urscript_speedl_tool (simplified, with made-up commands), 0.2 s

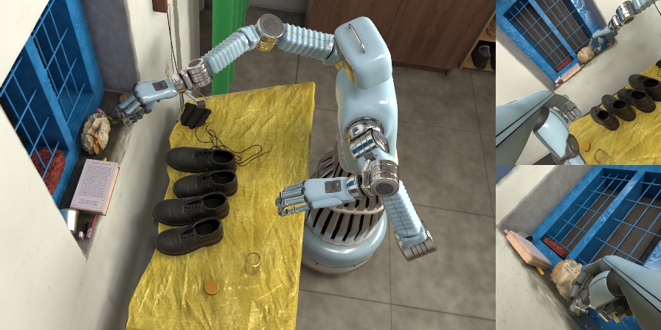R -268 1173 914, -42 88 -21, -79 -47 -40, 4, tips 16 80 126, 26 101 127, 7 101 127, -10 64 58, -22 62 51. L 237 1147 625, 0 100 0, 100 0 -4, 108, tips 16 -23 126, 25 -155 127, 7 -155 127, -11 -156 122, -28 -156 103. Camera 2195, 6 84 54, 100 -7 0

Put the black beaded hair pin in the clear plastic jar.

right: speedl(in_tool([0.057, -0.054, -0.035, 0.04, 0.04, 0.02]), a=5)
right: rq_move(255)
right: set_thumb([0.000, 0.000, 0.000])
right: set_index([0.000, 0.000, 0.000])
right: set_middle([0.000, 0.000, 0.000])
right: set_ring([0.000, 0.000, 0.000])
right: set_little([0.000, 0.000, 0.000])
left: speedl(in_tool([0.000, 0.000, 0.000, 0.00, 0.00, 0.00]), a=5)
left: rq_move(0)
left: set_thumb([0.000, 0.000, 0.000])
left: set_index([0.000, 0.000, 0.000])
left: set_middle([0.000, 0.000, 0.000])
left: set_ring([0.000, 0.000, 0.000])
left: set_little([0.000, 0.000, 0.000])
